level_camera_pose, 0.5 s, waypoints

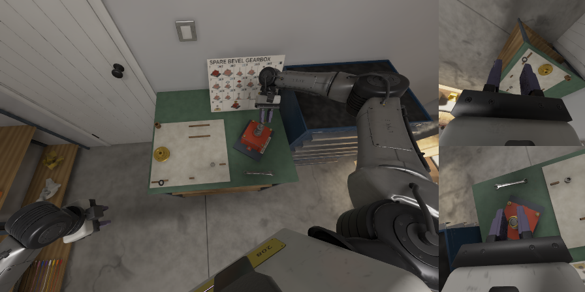R 207 570 360, -1 67 -74, -100 0 2, 21. L -385 530 -38, 0 100 0, -44 0 90, 36. Base. Head -28 68. Camera 1628, 0 93 37, 100 0 0
R552642340499567426400500502021 L404633241500600500456500590036 B500500500 E500500

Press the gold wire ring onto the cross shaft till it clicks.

R552645340498566425400499502013 E501500
